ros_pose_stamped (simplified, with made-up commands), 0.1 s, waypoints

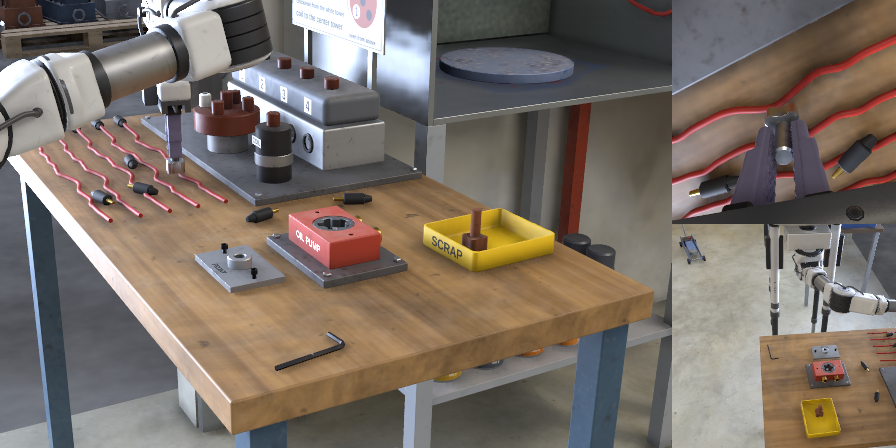R 633 436 54, 0 1 -100, -22 -98 -1, 13. Base. Camera 111 -1075 528, 45 82 -36, 88 -48 1
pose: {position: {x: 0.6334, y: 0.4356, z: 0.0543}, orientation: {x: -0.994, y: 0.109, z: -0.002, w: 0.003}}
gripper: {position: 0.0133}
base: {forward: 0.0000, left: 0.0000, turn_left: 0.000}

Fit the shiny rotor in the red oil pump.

pose: {position: {x: 0.6284, y: 0.4265, z: 0.0923}, orientation: {x: -0.994, y: 0.109, z: -0.002, w: 0.003}}
gripper: {position: 0.0005}
base: {forward: -0.0004, left: -0.0001, turn_left: 0.000}
